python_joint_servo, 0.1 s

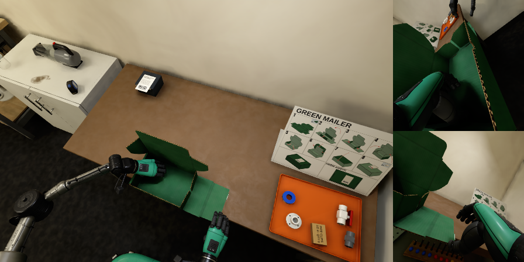R joints -12 10 21 136 29 -37 3, 490 -317 53, 65 11 -75, 75 -19 63, 57, tips 15 11 124, 21 82 125, 4 83 125, -12 83 122, -28 86 109. L joints 83 29 -75 81 82 -54 -34, 617 11 18, 21 4 -98, -23 97 -1, 63, tips 15 -8 124, 21 -86 125, 4 -86 125, -13 -86 122, -27 -88 109. Torso joints 163. Base. Camera 386 -350 1027, 44 20 -87, 30 -95 -7
right.servo_j([-0.216, 0.177, 0.370, 2.380, 0.505, -0.644, 0.054])
right.gripper.move(0.057)
right.move_thumb(0.015, 0.011, 0.124)
right.move_index(0.021, 0.082, 0.125)
right.move_middle(0.004, 0.083, 0.125)
right.move_ring(-0.012, 0.083, 0.122)
right.move_little(-0.028, 0.086, 0.109)
left.servo_j([1.456, 0.508, -1.309, 1.408, 1.425, -0.934, -0.602])
left.gripper.move(0.063)
left.move_thumb(0.015, -0.008, 0.124)
left.move_index(0.021, -0.086, 0.125)
left.move_middle(0.004, -0.086, 0.125)
left.move_ring(-0.013, -0.086, 0.122)
left.move_little(-0.027, -0.088, 0.109)
torso.move(0.163)
base.move(0.000, 0.000, 0.000)

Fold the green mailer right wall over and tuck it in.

right.servo_j([-0.210, 0.178, 0.368, 2.376, 0.503, -0.646, 0.054])
right.move_middle(0.004, 0.082, 0.125)
left.servo_j([1.456, 0.496, -1.323, 1.389, 1.413, -0.943, -0.596])
left.gripper.move(0.062)
left.move_index(0.021, -0.085, 0.126)
left.move_ring(-0.013, -0.087, 0.122)
left.move_little(-0.027, -0.087, 0.109)
